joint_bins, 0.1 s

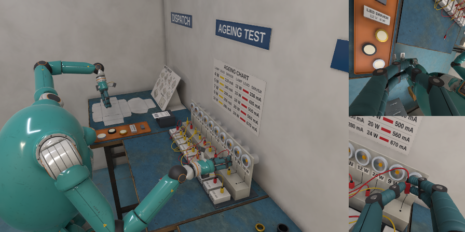R joints 25 26 12 109 14 -38 76, 628 -377 195, 100 -5 -8, -1 -91 42, 6, tips 0 -11 144, 12 12 146, -12 12 146. L joints 70 113 -62 104 -41 77 -87, 360 395 230, -2 -51 -86, -3 -86 51, 0, tips 0 5 144, 12 -3 146, -12 -3 146. Torso joints 460. Base. Camera 36 -984 824, 44 78 -45, 86 -51 -3

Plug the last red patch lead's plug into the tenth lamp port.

131 116 135 114 123 142 133 0 128 128 128 128 128 128 128 128 128 128 128 128 128 128 128 128 1 128 128 128 128 128 128 128 128 128 128 128 128 128
